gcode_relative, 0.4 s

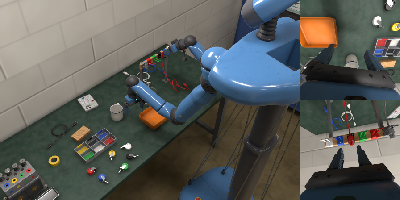R 687 9 369, 75 16 -64, -20 98 0, 42. L 510 384 182, 0 0 -100, 0 100 0, 94. Base. Camera -620 1008 1512, 60 -39 -70, -56 -83 -1

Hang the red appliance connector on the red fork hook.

T1 G91 G1 X-0.7 Y4.7 Z-8.3
